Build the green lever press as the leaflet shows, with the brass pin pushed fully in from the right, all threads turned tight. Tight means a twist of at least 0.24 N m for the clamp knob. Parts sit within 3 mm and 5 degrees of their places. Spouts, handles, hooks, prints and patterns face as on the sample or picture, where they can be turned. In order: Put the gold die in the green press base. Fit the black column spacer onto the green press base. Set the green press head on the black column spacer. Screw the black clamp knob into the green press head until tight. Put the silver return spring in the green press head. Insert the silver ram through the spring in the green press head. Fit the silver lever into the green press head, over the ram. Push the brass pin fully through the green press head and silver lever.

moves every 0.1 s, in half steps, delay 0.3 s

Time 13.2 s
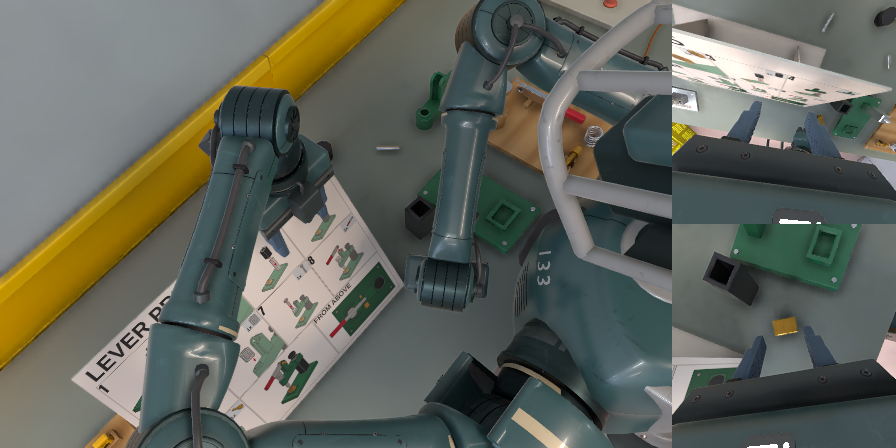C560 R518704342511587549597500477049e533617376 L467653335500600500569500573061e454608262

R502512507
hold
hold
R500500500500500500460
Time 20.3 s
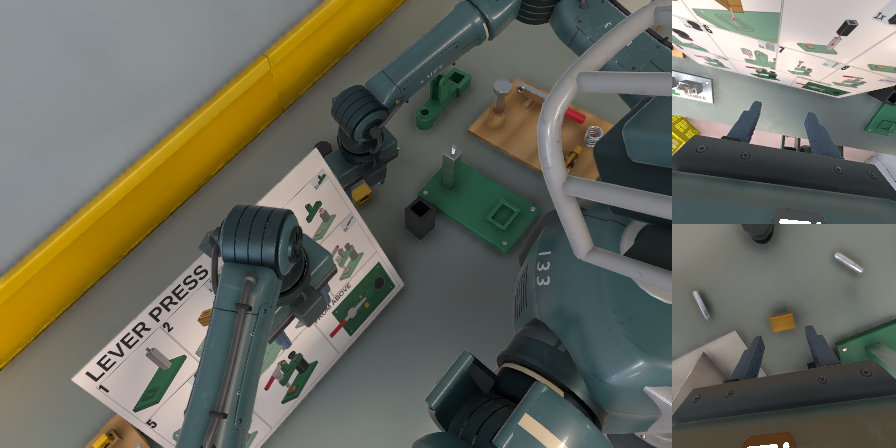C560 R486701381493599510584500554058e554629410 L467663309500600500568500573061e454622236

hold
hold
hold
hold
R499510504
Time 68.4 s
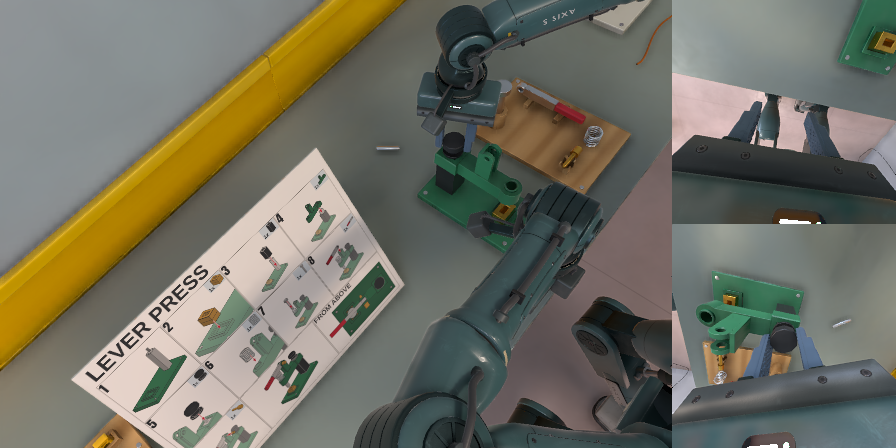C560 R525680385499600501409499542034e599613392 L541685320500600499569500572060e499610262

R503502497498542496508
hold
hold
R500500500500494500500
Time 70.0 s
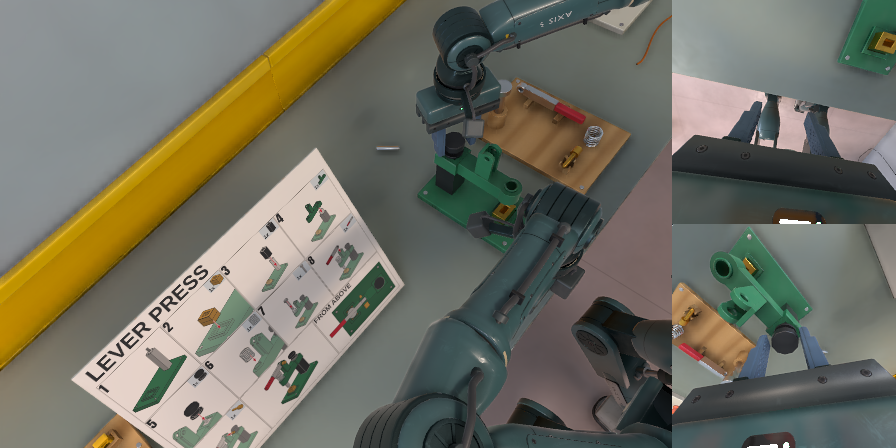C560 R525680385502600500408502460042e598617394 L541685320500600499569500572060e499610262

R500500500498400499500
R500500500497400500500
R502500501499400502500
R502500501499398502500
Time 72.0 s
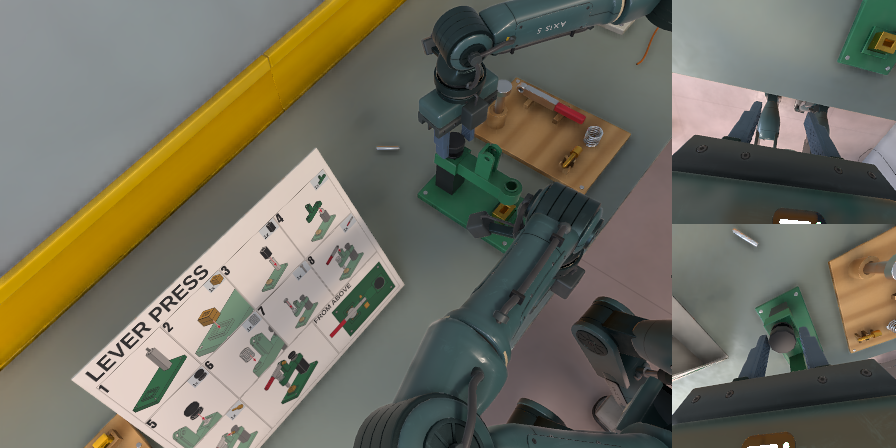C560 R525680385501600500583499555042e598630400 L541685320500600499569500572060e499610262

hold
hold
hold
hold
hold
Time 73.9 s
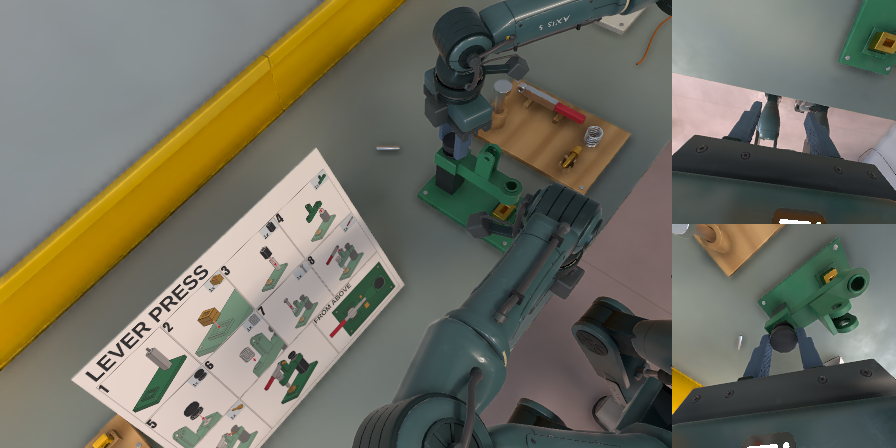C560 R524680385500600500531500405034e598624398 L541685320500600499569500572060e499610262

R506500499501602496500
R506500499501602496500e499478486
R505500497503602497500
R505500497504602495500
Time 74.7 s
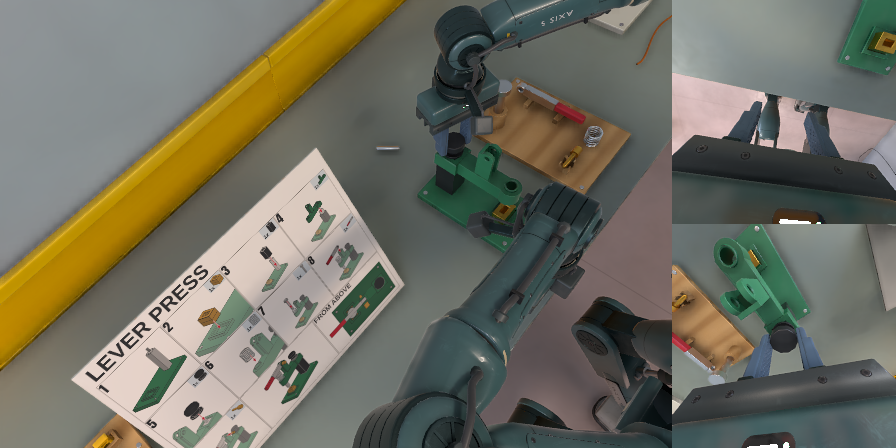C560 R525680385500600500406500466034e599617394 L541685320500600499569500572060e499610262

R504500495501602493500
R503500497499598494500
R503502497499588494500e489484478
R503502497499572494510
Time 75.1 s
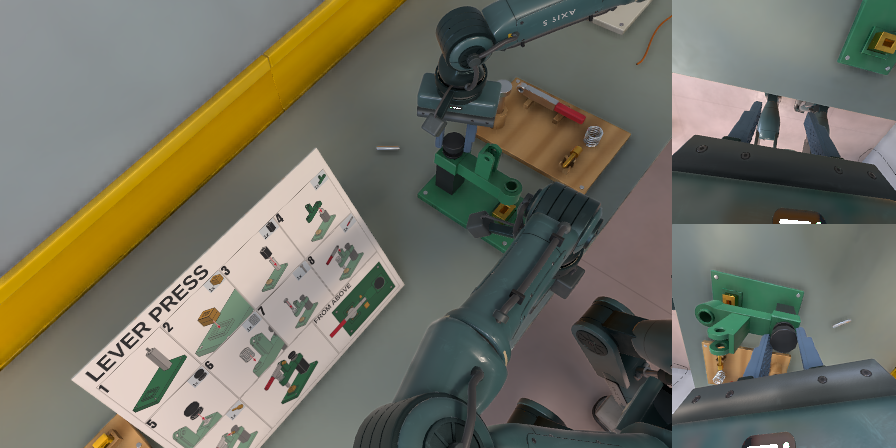C560 R525680385500600501413499550034e598612391 L541685320500600499569500572060e499610262

R503502497498540496508
R501500498497514497500
hold
R500500500500494500500
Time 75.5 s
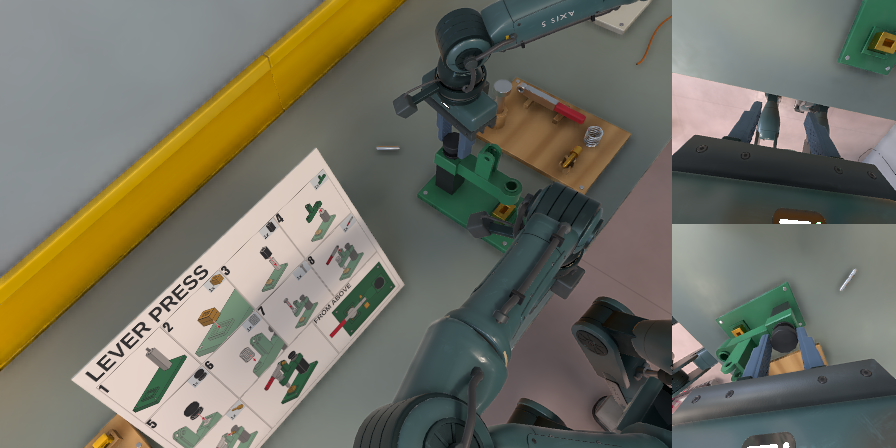C560 R525681385501600501448499585040e597609388 L541685320500600499569500572060e499610262

R500500500500470500500
R500500500498442499500
R500500500498418499500
R500500500499406502500
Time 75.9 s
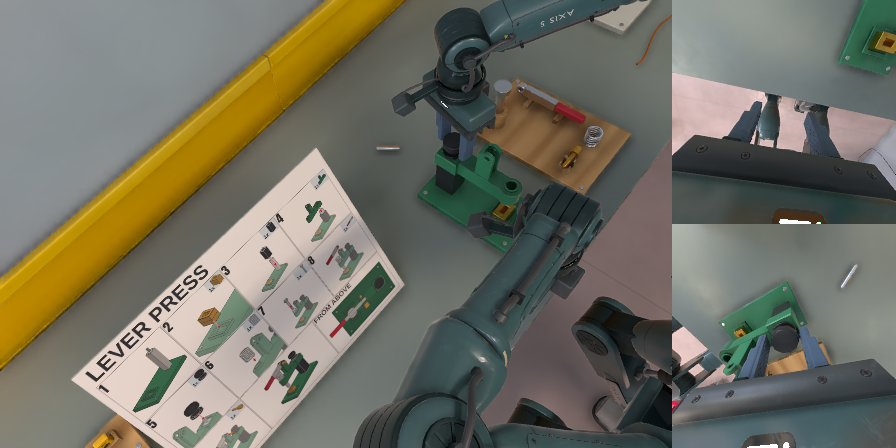C560 R525680385501600501446500584042e597609388 L541685320500600499569500572060e499610262

R500500500499402502500
R500500500497400500500
R500500500497400500500
R500500500497400500500
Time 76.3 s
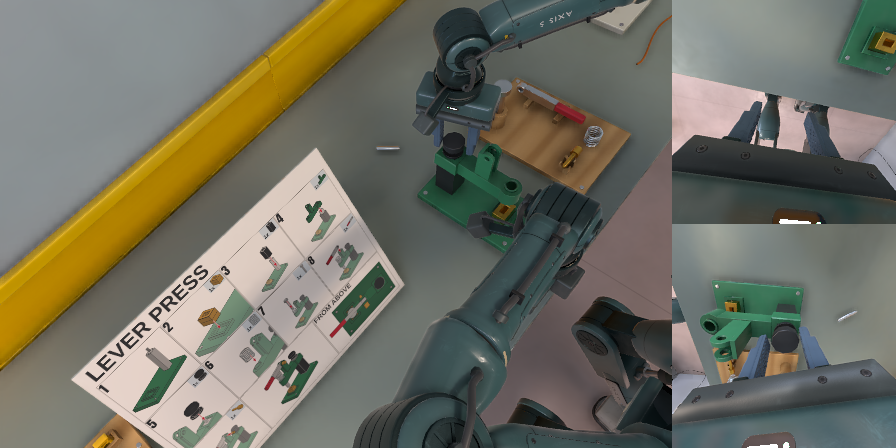C560 R525680385502600501407501536042e598613391 L541685320500600499569500572060e499610262

R500500500499400502500
R499500502499400502500e502510507
R500502500497400500500
R500500500497400500500
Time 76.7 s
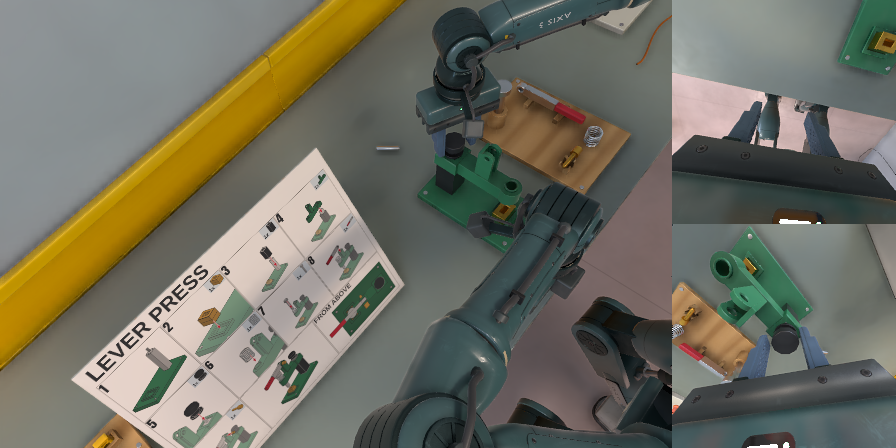C560 R525680385502600500408502460042e598617394 L541685320500600499569500572060e499610262

R500500500499400502500
R500500500499400502500
R500500500497400500500
R500500500497400500500
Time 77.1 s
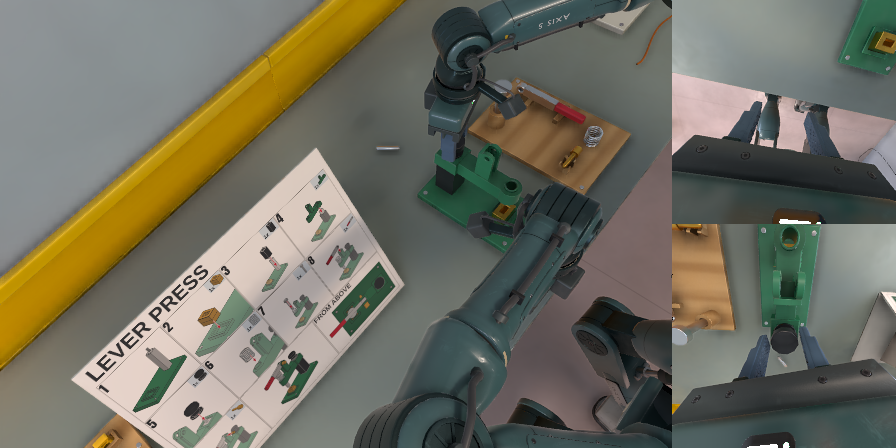C560 R525680385502600500462501408042e598620396 L541685320500600499569500572060e499610262

R500500500499400502500
R500500500499400502500e500506503
R500500500497400500500
R500500500497398500500
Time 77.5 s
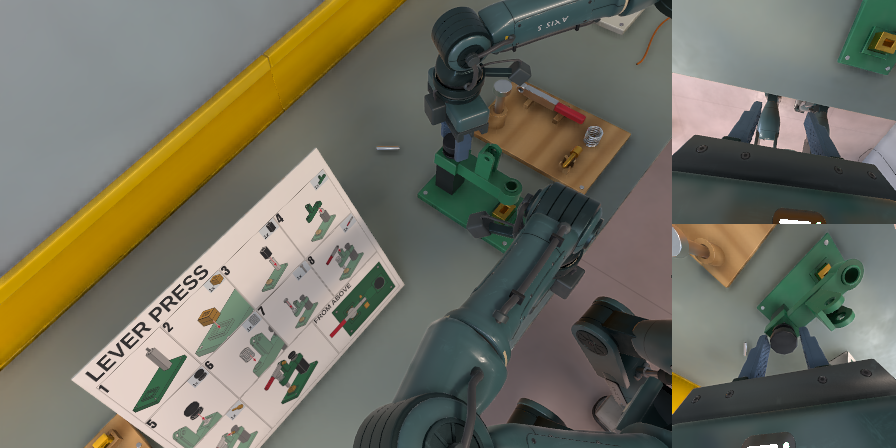C560 R525680385502600500537500407042e598624398 L541685320500600499569500572060e499610262

R500500500499400502500
R500500500499400502500
R500500500500400500500
R500500500498404499500
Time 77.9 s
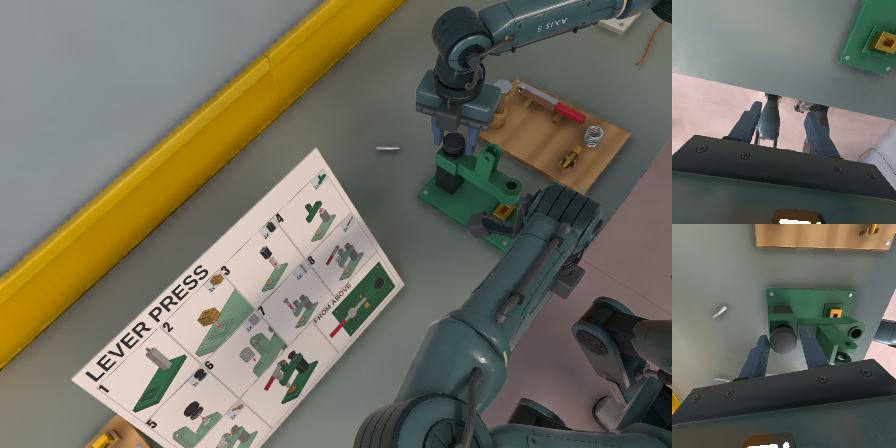C560 R525680385502600500591499459042e598626399 L541685320500600499569500572060e499610262

R500502500497412500500
R500500500499428502500
R500500500500460500500
R500500500500488500500
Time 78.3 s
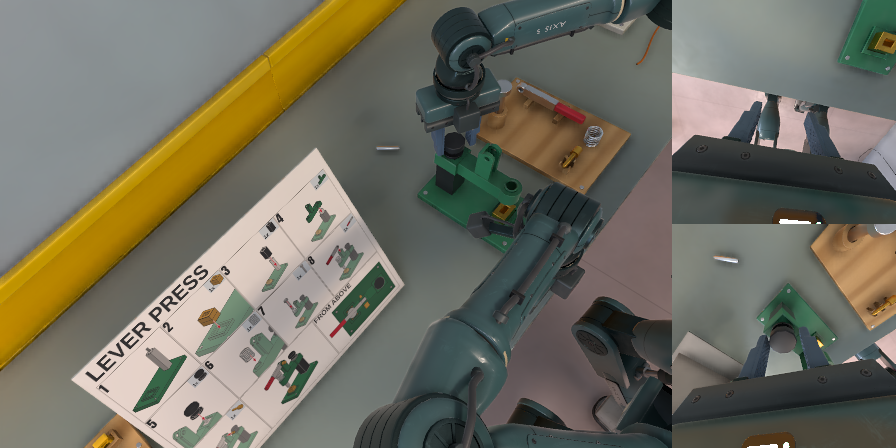C560 R525680385502600500595498532042e598629399 L541685320500600499569500572060e499610262

hold
R500500500500500500460
R500500500500500500460
R500500500500500500460
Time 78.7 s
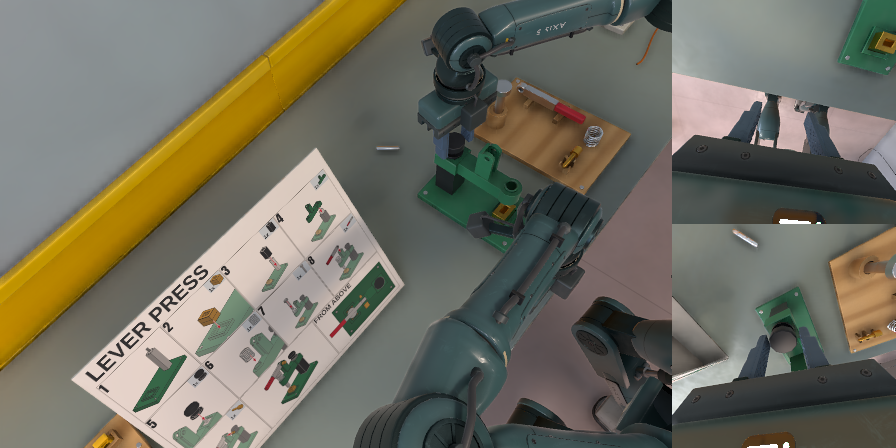C560 R525680385501600501583498555042e598631400 L541685320500600499569500572060e499610262

hold
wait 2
R502500501501530498500e504490498
R502500501501560498500
R502500501501578498500
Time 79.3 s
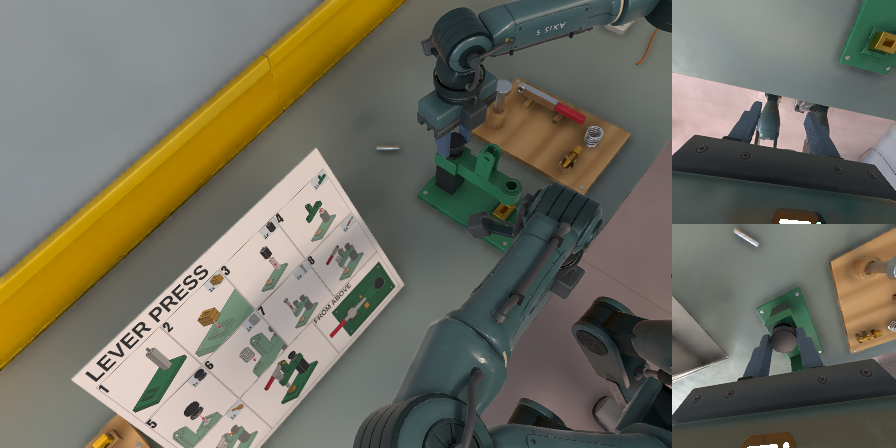C560 R525680385501600500583499555034e598631400 L541685320500600499569500572060e499610262

R503500503501590498500
R503500503503594497500
R503500503503594497500
R504500501503596497500e501480493
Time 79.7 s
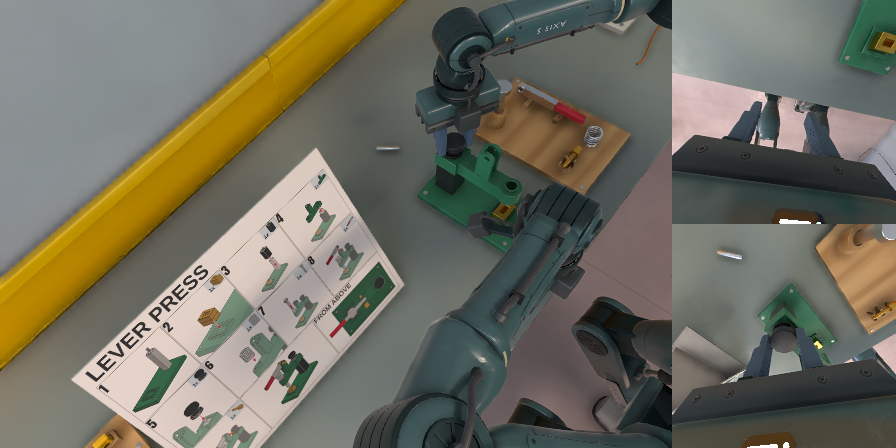C560 R525680385501600500598499520034e598629400 L541685320500600499569500572060e499610262

R504500501504596495500
R504500501504594495500
R504500501503594497500
R504500501503596497500
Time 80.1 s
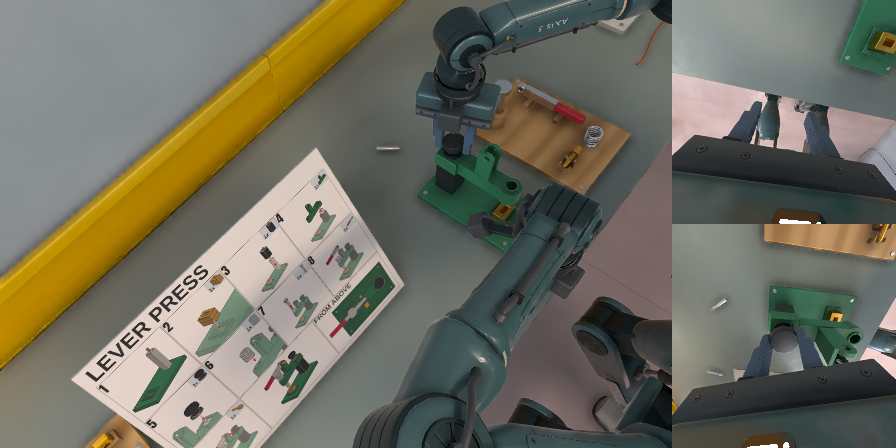C560 R525680385500600500587500451034e598626399 L541686320500600499569500572060e499610262

R504500501501594496500
R506500499503594497500
R506500499503594497500
R506500499503584497500
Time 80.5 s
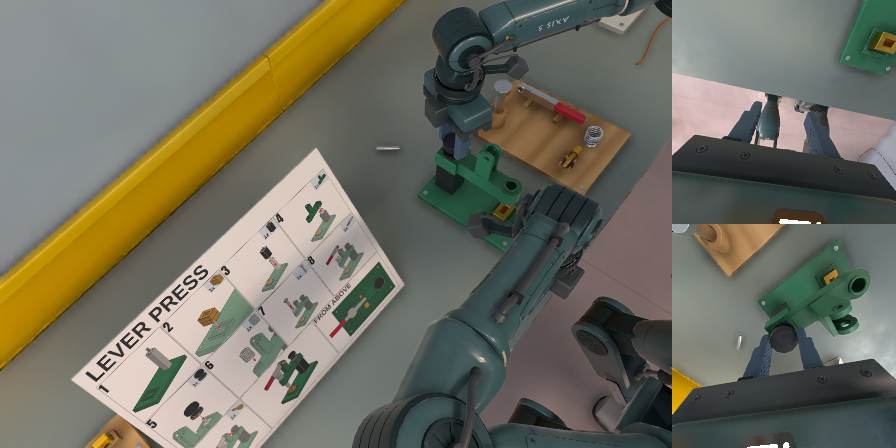C560 R524680385500600500533500406034e598624398 L541686320500600499569500572060e499610262

R506500499503568497500e498484490
R506500499501540496500
hold
hold
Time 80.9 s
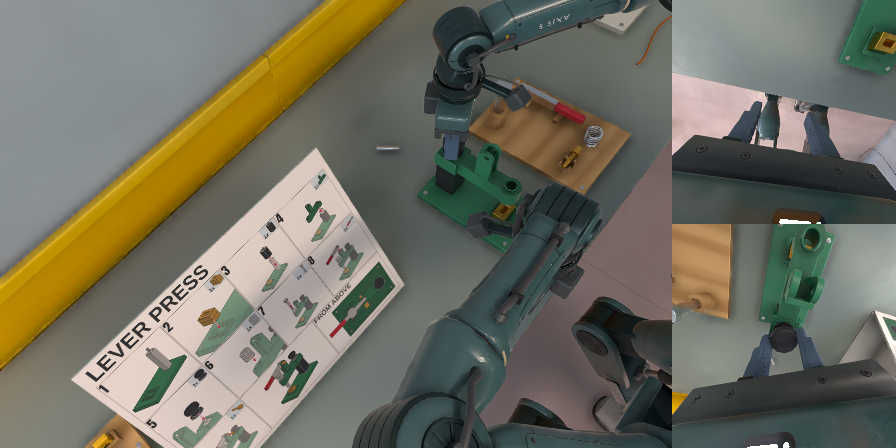C560 R524681385500600500466500406034e598622397 L541686320500600499569500572060e499610262

R504500498503538497500
R504500498503576497500
R504500498504590495500
R504500498502586494500
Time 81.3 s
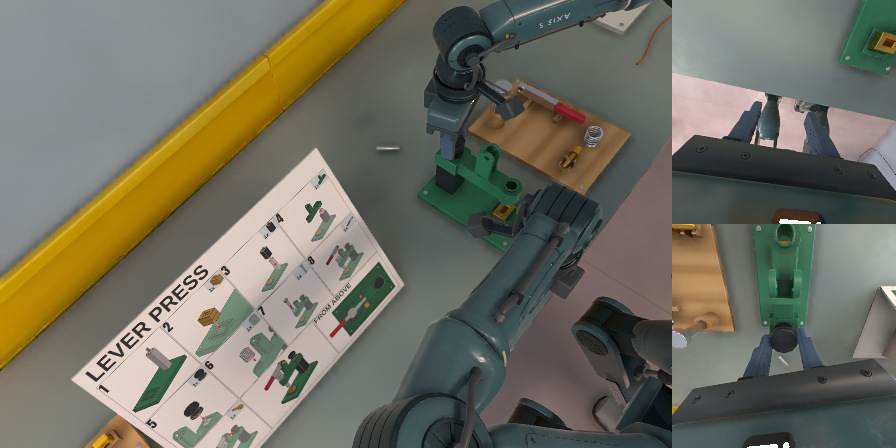C560 R524681385500600500450500414034e598620396 L541686320500600499569500572060e499610262

R504500498502554494500
hold
hold
hold
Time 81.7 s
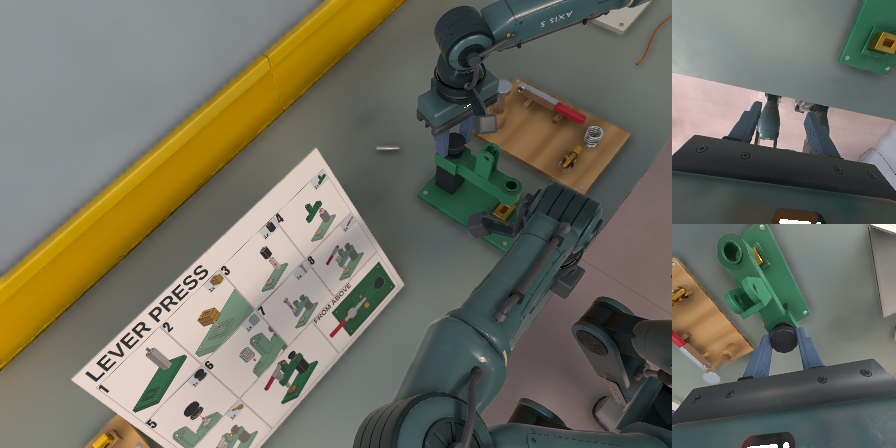C560 R525681385500600500409499459034e599618395 L541685320500600499569500572060e499610262

R504500498502538494500
R504502498502578494500e492480481
R504502498502590494500
R503502497502584494500
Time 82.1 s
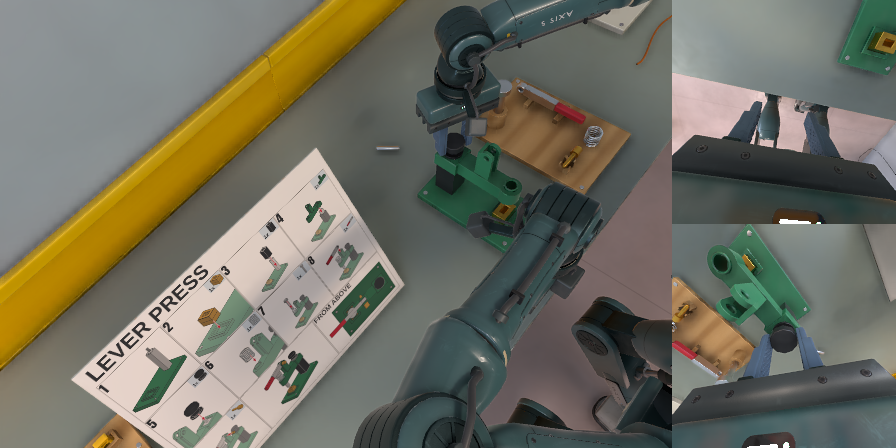C560 R525681385500600500406499466034e599618395 L541685320500600499569500572060e499610262

R503502497501552493500
R503502497499518494500
hold
hold
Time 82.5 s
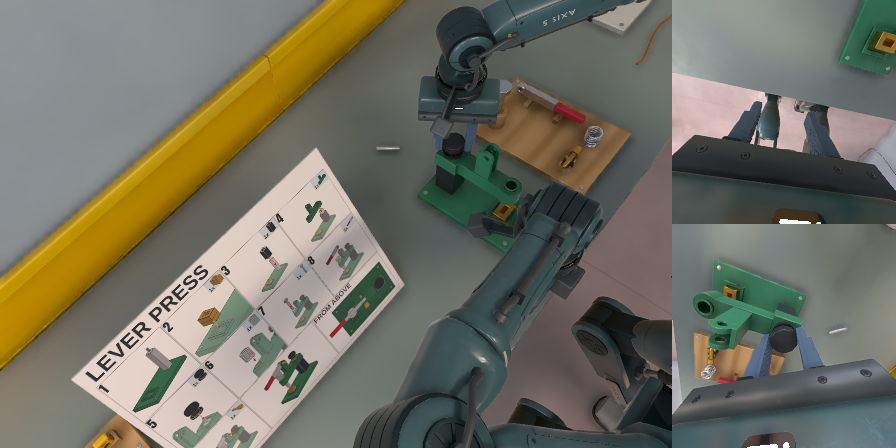C560 R525681385499600501404499527034e599613392 L541685320500600499569500572060e499610262

R503502497499538494500
R503502497499576494500
R503502497498590496500
R503502497498584496500
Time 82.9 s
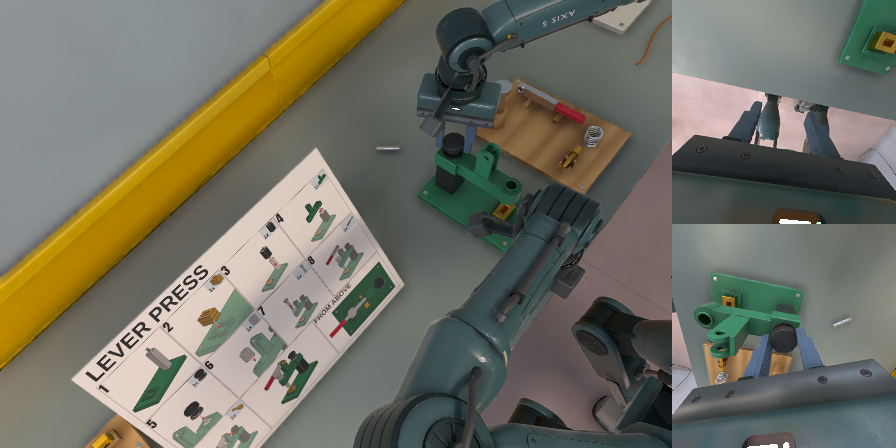C560 R525681385499600501406499535034e598613392 L541685320500600499569500572060e499610262

R503502497498552496500
hold
R503502497497504497500
hold
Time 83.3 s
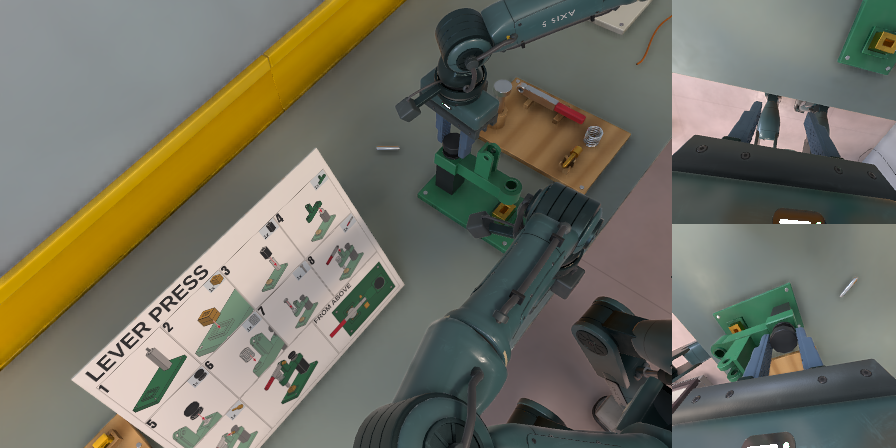C560 R525681385500600502443499582034e598610389 L541685320500600499569500572060e499610262

hold
R503502497497498497510
R503502497497498497508
hold
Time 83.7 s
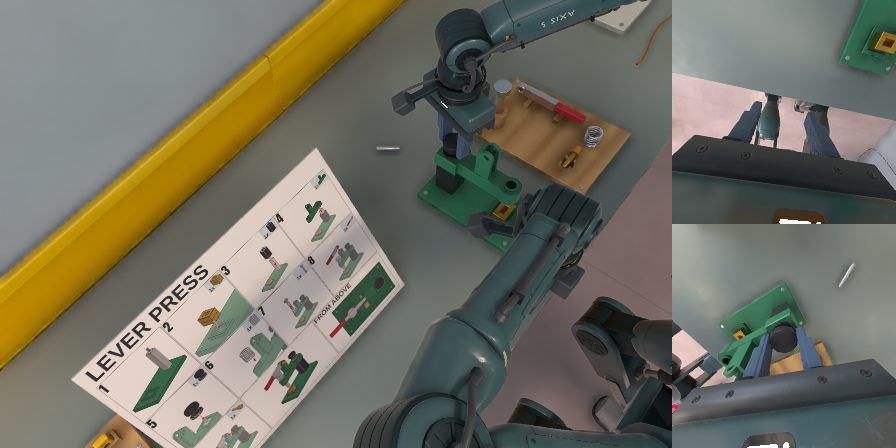C560 R525681385501600502451499587034e597609388 L541685320500600499569500572060e499610262

hold
R499498502500494500500
R499500502500470500500
R500500500498440499500
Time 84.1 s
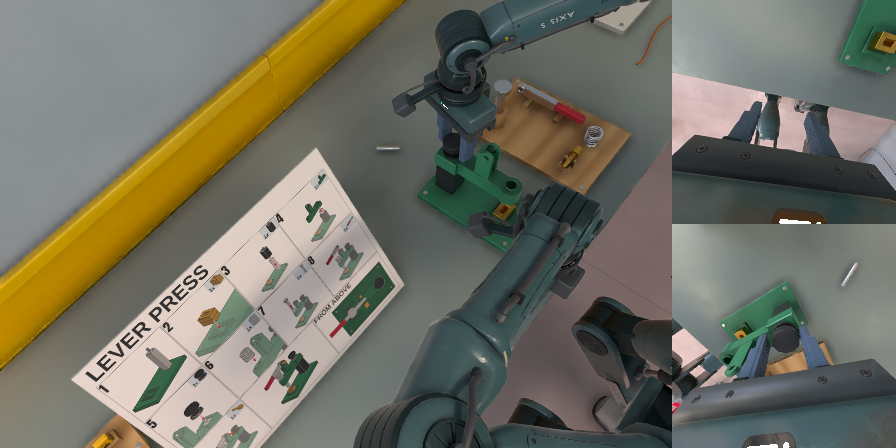C560 R525681385501600501450500587042e597610388 L541685320500600499569500572060e499610262

R500500500497418500500
R500500500499404502500
R500500500499398502500
R499500502497398500500
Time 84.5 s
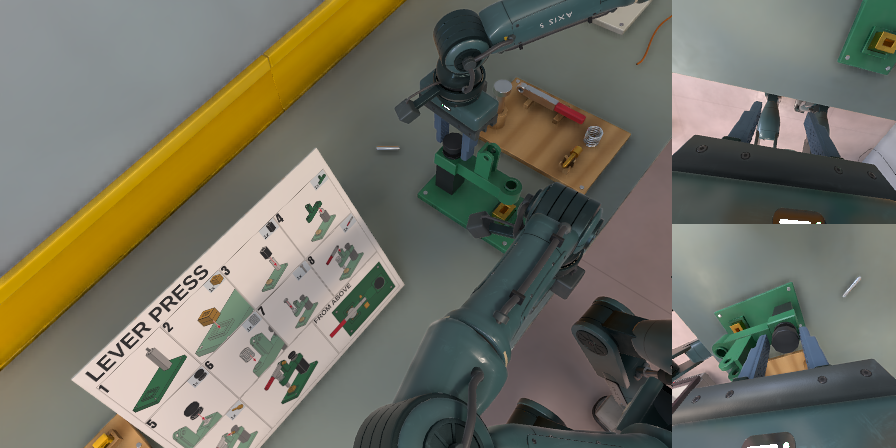C560 R525681385502600501432501573042e597611389 L541685320500600499569500572060e499610262

R500500500497396500500
R500500500499396502500
R500500500499398502500e501510508
R500500500497398500500
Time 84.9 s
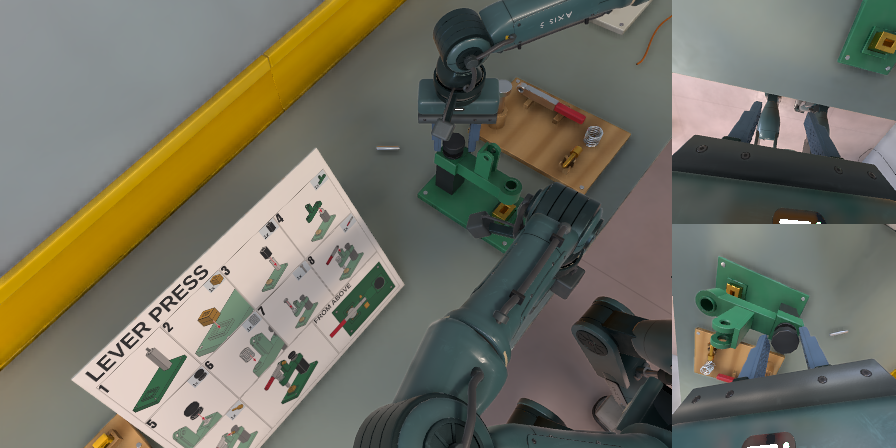C560 R525681385502600500400502506042e598616393 L541685320500600499569500572060e499610262

R500500500497398500500
R500500500499400502500
R500500500499412502500
R500500500500428500500
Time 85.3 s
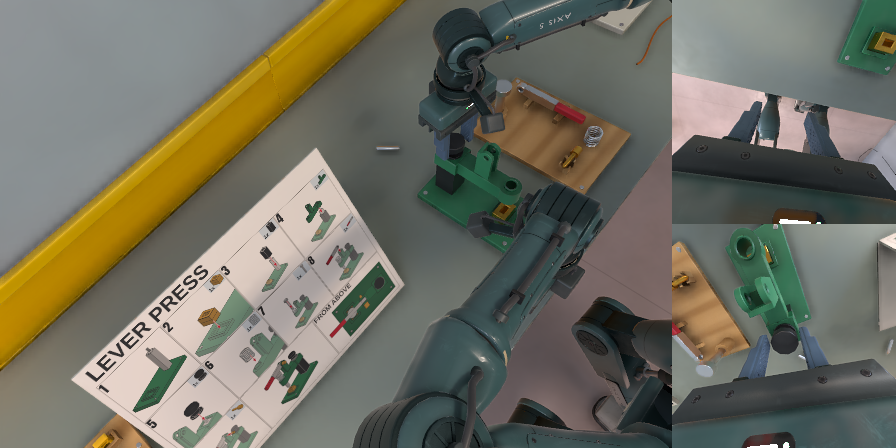C560 R525681385502600500425501433042e598619395 L541685320500600499569500572060e499610262

R499500502500458500500
hold
hold
R500500500500500500460
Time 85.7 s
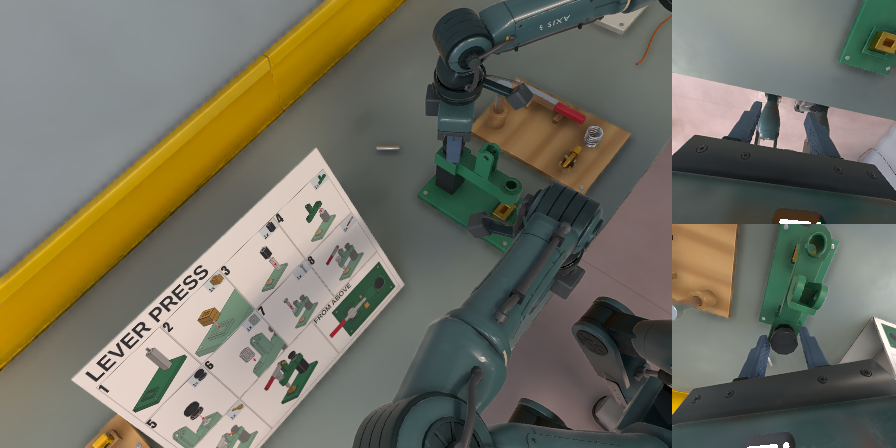C560 R525681385502600501483501401042e598622397 L541685320500600499569500572060e499610262

R500500500500500500460
R500500500500500500462
hold
hold
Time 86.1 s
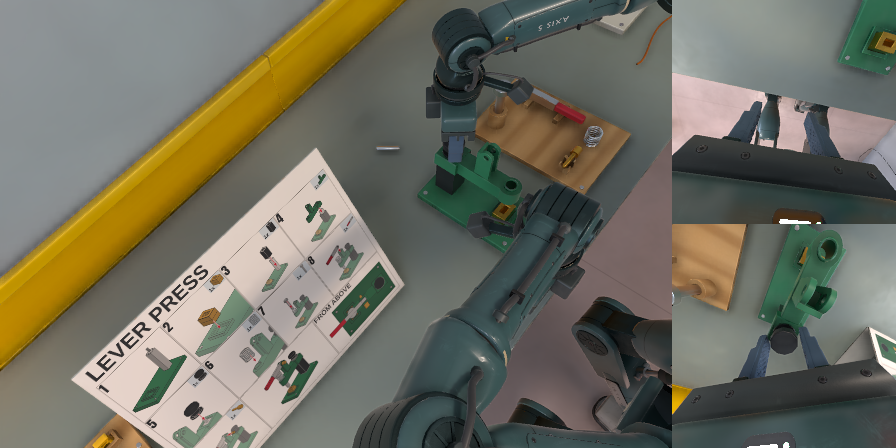C560 R525681385502600501489501401038e598622397 L541685320500600499569500572060e499610262

hold
R500500500500540500500
R500500500501578498500
R500500500501590498500e500482490
R500500500503584500500
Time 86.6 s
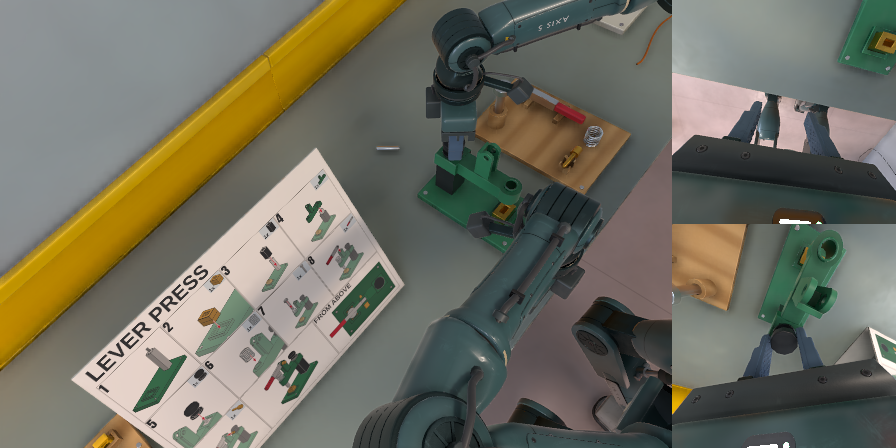C560 R525681385502600500485501401034e598622397 L541685320500600499569500572060e499610262

R502500501503552500500
hold
R502500501
R502500501501500498500
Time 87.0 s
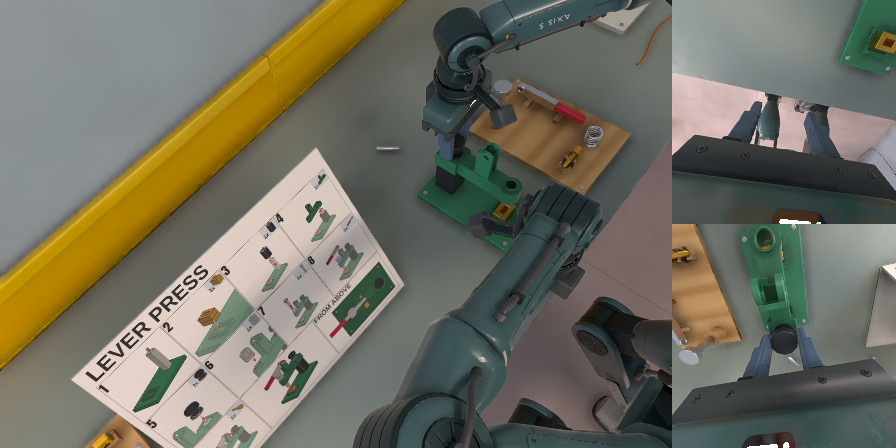C560 R525681385501600500430500428034e598620396 L541686320500600499569500572060e499610262

hold
R502500501501506498500
R502500501503538497500
R502500501503574497500
R502500501503590497500
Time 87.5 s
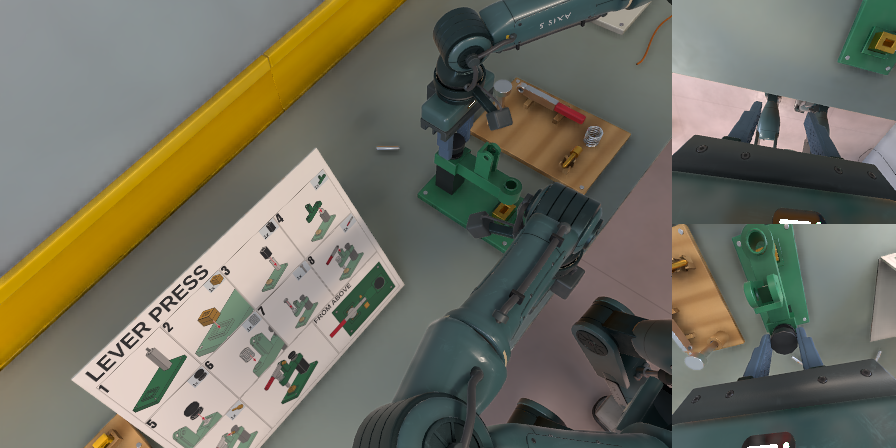C560 R525681385501600500427500432034e598619396 L541685320500600499569500572060e499610262

R502500501504584495500
R502500501504552495500
R503500503504518495500
hold
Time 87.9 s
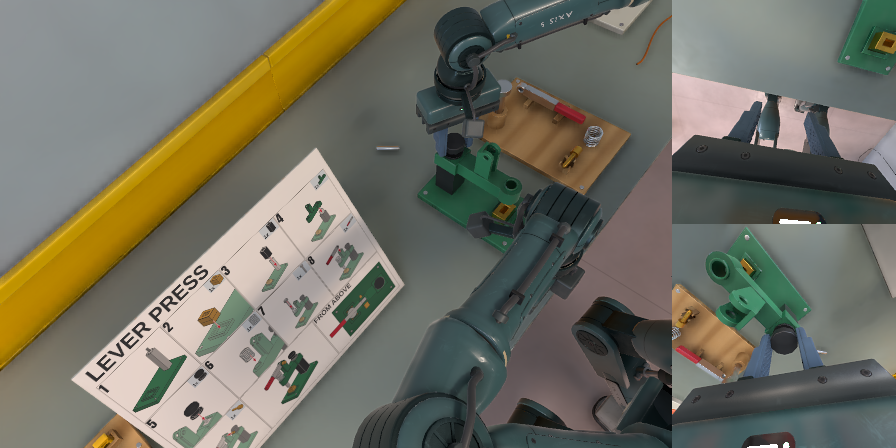C560 R525681385500600499402500478034e598617395 L541685320500600499569500572060e499610262

R504500501501500496500
hold
R504500501501506496500
R504500501501538496500
R504500501501572496500e493484484
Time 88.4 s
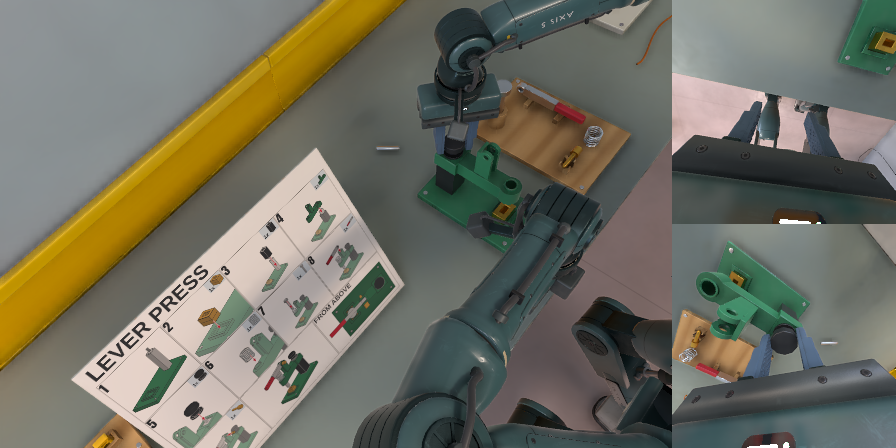C560 R525681385500600500400500494034e598616394 L541685320500600499569500572060e499610262

R504502501502588494500
R504502501502584494500
R504502501501552496500
R504500501499518494500
